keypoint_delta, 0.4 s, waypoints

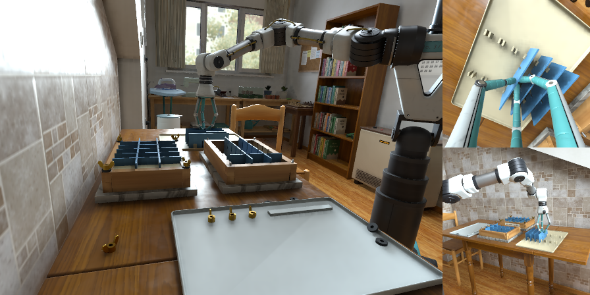R -68 225 1147, 0 100 0, 27 0 -96, 6, tips 0 -6 199, 10 6 200, -8 6 200. Base. Camera 288, 1 26 97, 100 -5 0

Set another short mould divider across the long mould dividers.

R500476500502499494499499506t500507497i496494498m503494498 B500500500
